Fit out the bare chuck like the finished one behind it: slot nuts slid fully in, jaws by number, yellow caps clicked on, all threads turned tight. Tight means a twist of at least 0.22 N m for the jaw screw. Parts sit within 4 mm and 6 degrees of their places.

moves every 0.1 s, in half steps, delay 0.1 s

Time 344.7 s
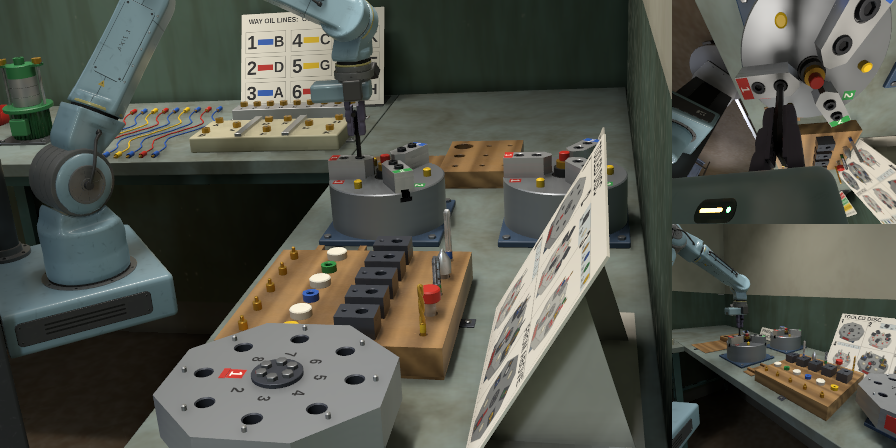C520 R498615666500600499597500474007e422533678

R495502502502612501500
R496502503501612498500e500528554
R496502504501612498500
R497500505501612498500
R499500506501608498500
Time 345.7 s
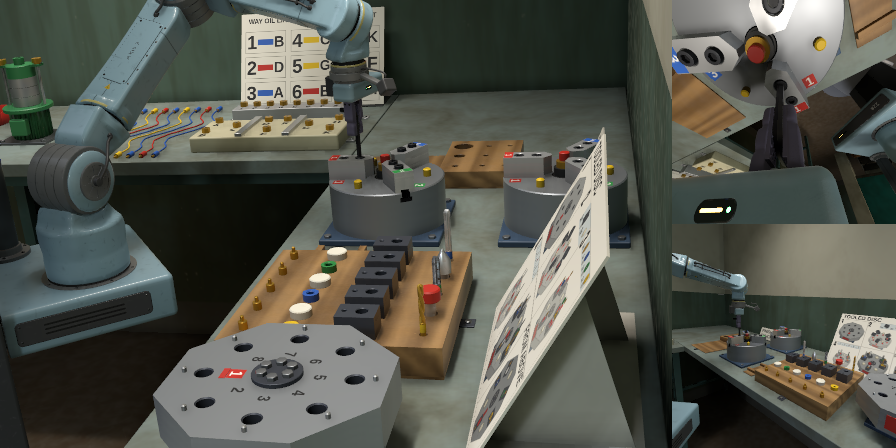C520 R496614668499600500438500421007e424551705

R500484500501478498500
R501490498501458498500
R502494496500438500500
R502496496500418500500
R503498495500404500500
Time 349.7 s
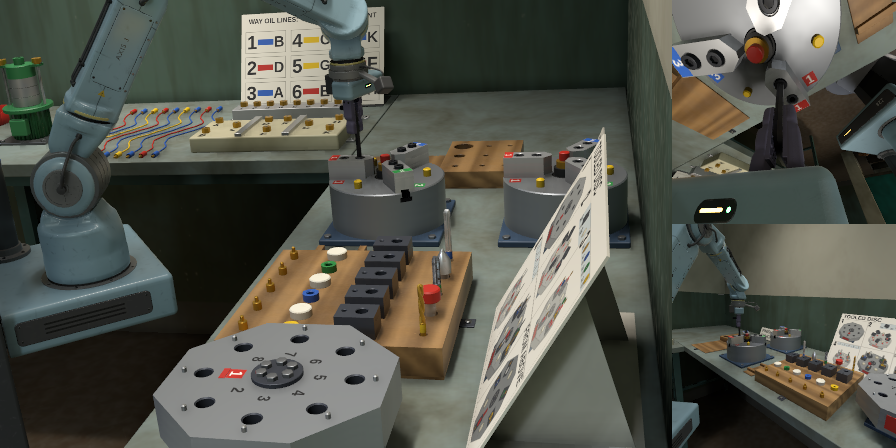C520 R496614668500600500438500421007e425528647

R500500500
hold
hold
R502500501500522500500
R501500503500548500500
R503500504500572500500
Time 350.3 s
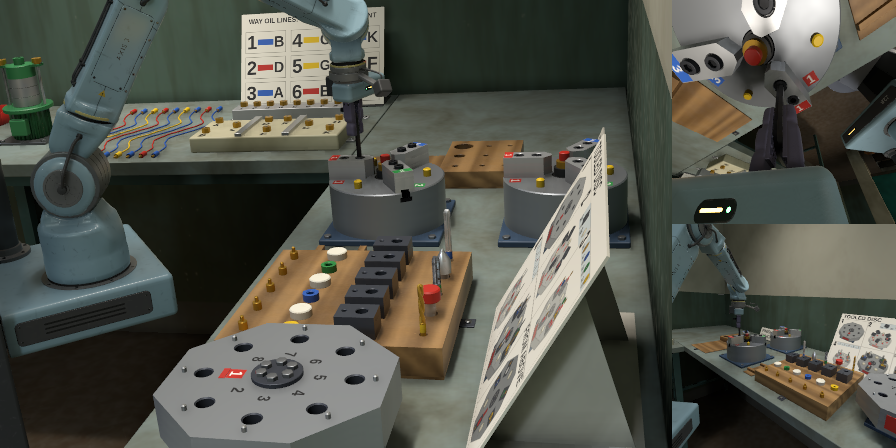C520 R496615668499600501428500430007e425528648

R503500504498592499500
R503500504498604499500
R505500503501608498500
R505500503500610500500
R506500501498608499500
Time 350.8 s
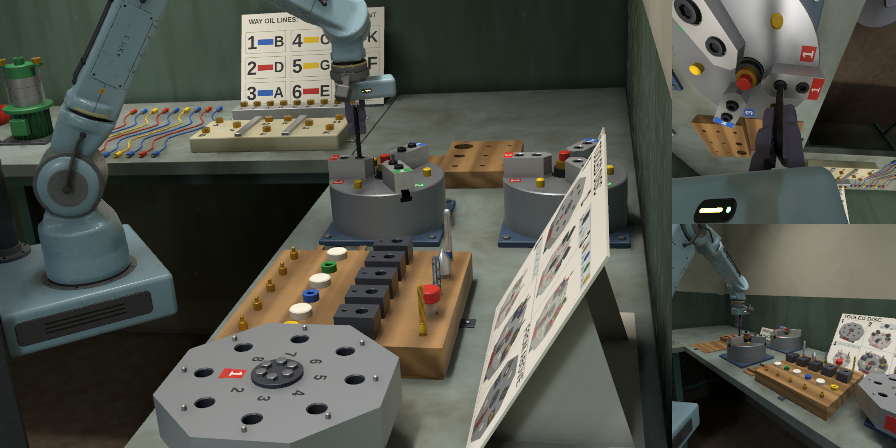C520 R496615669500600501400500505007e425528653

R506500501498610499500
R505500498500608500500e497504532
R505500498500610500500
R505500498500610500500
R504500496499608502500
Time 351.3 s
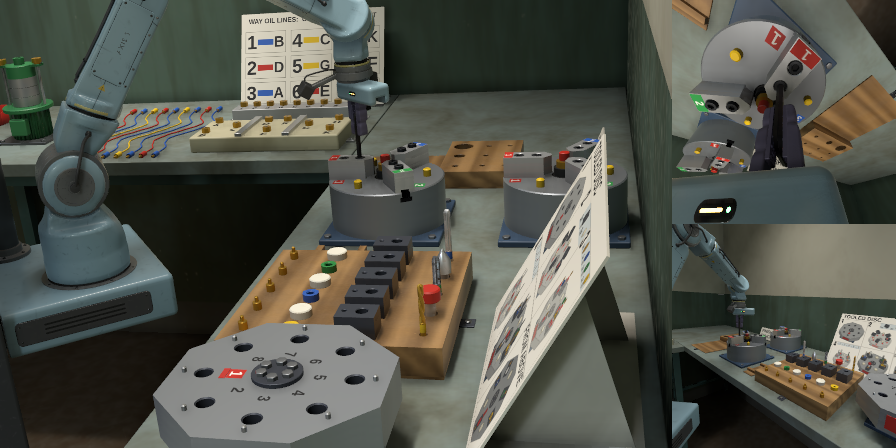C520 R498615669501600500463500593007e424529662

R504500496499610502500
R503500495500610500500
R501500494500610500500
R501500494500608500500
R500500496500610500500
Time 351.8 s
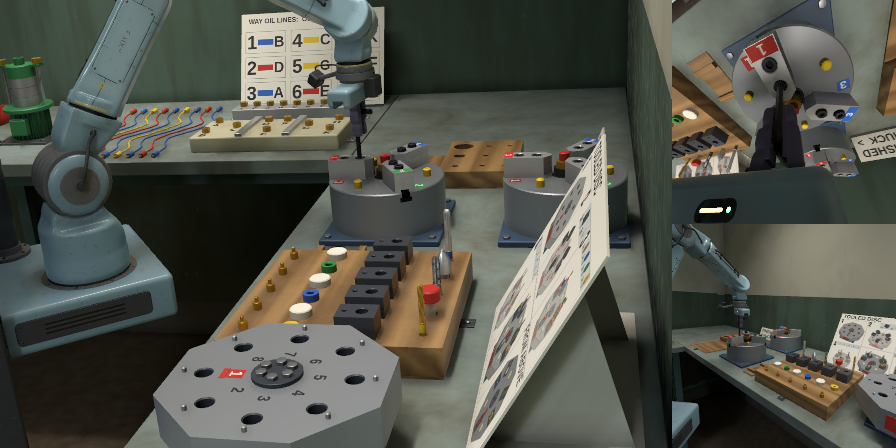C520 R499615668500600500562500579007e424531669

R498500495500610500500
R497500496500610500500e496512538
R497500496502610501500
R496500498502610501500
R496500498501610498500
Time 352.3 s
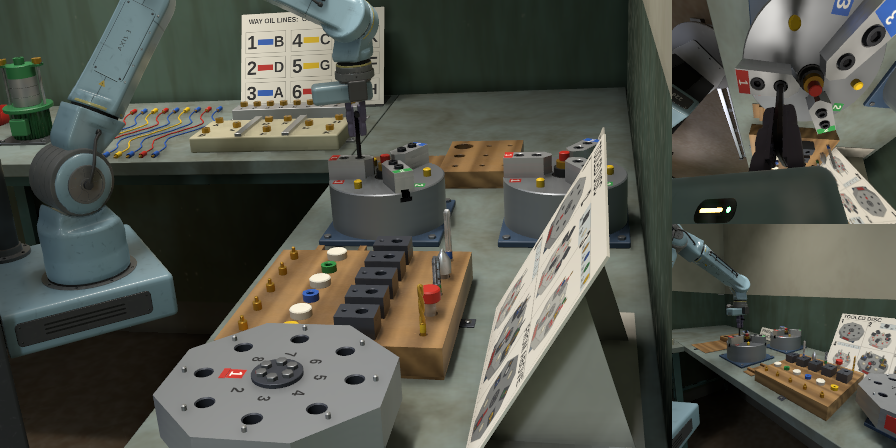C520 R498615666499600499599501486007e423534679

R496500500501608498500
R495502502501610498500e497524550
R496502503501606498500
R496502503500592500500
R498502504500576500500
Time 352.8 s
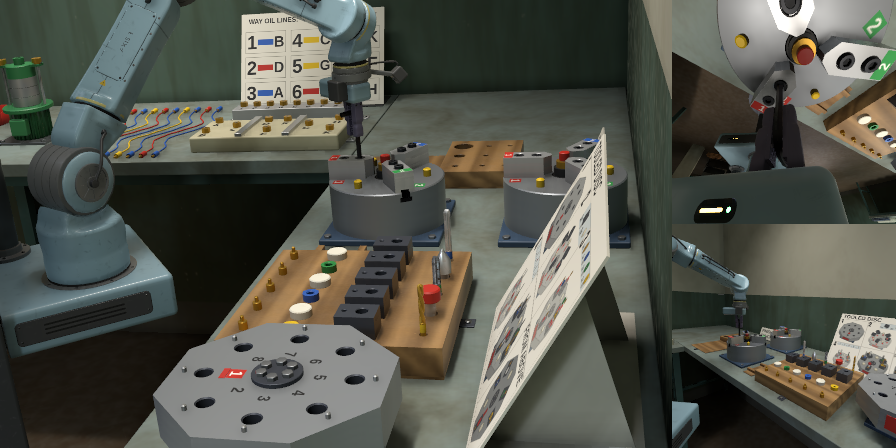C520 R497615666499600499540499409007e422540692

R498500504501560498500
R499500502501550498500
R501500503501546498500
R501502503500544500500
R501502503501534498500
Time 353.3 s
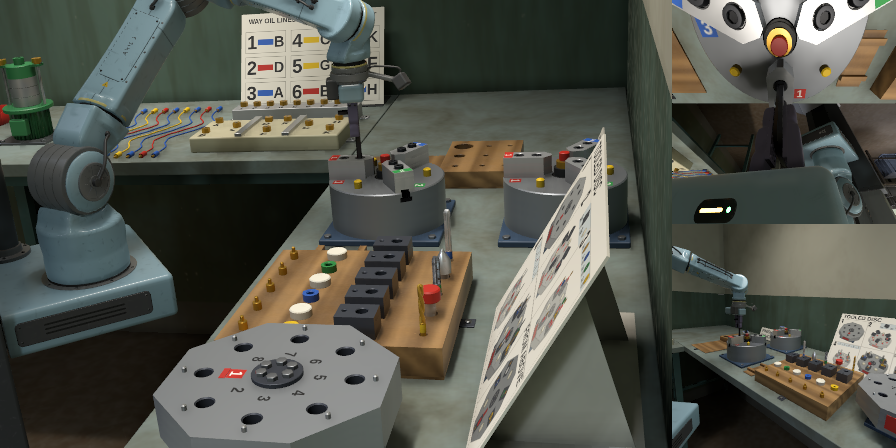C520 R496615667499600499488499401007e423546699

R501502503501526498500
R501500503501522498500
R501500503500522500500
R502500501501522498500
R502502501501522498500
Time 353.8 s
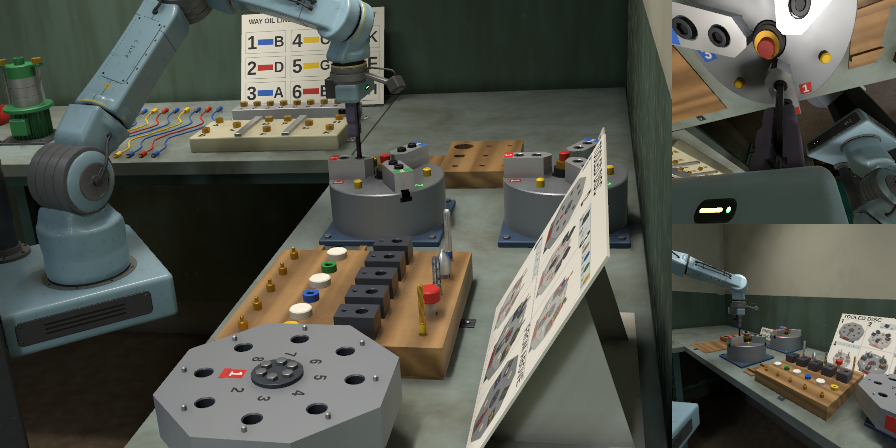C520 R496615667499600499463499407007e423549702

R502502501501522498500
R501502503500522500500
R501500503500520500500
R502502501501520498500
R502502501501522498500
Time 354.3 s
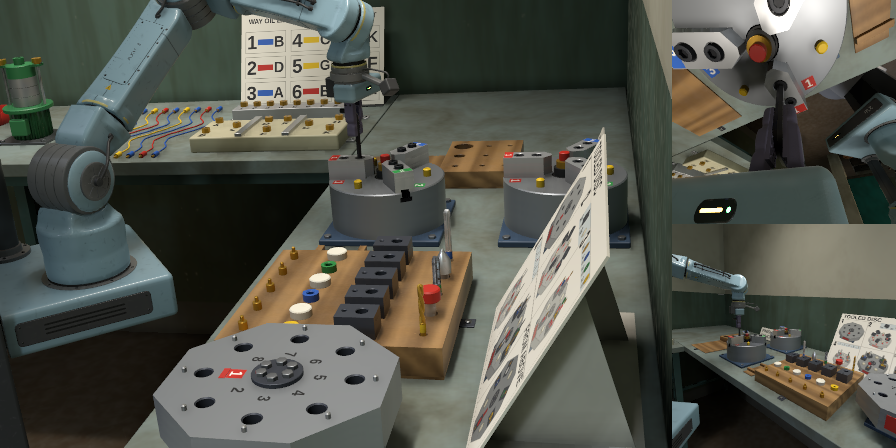C520 R496615668499600500446499416007e424551704

R502502501500522500500e504522520
R502502501498512499500
hold
R500502500501500498500
hold
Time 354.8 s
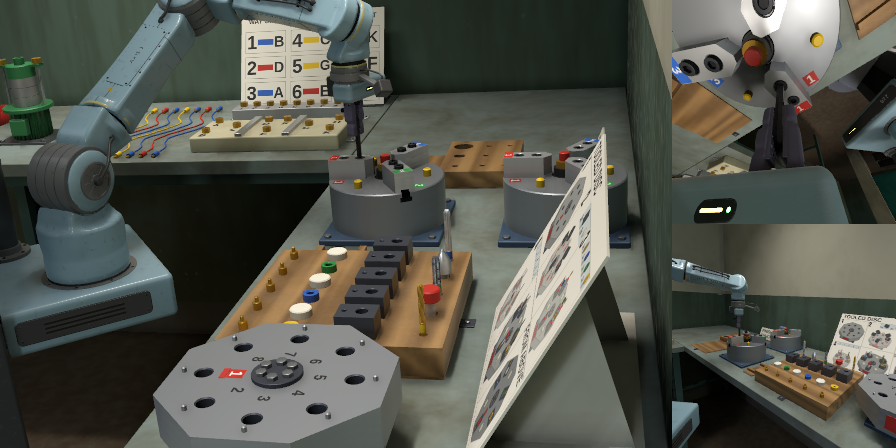C520 R496615668499600499435499424007e425555707

hold
R501492498500496500500
R501482498500490500500
R499482497500474500500
R499492497500458500500
